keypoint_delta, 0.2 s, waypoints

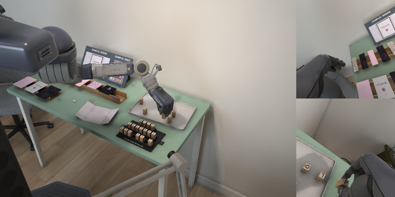R 75 718 914, 0 100 0, 84 0 -54, 4, tips 15 33 124, 16 59 126, 7 45 63, -10 42 56, -22 41 51. L -680 480 1219, 0 100 0, -30 0 -95, 96, tips 15 12 123, 21 -106 124, 4 -106 125, -13 -107 122, -28 -104 102. Base. Camera 801, 0 57 82, 100 0 0

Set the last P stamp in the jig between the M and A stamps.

R474499484501500492498500508t501511497i501489497m500500500r500500499l501499501 L500500500500501500500500500 B500500500
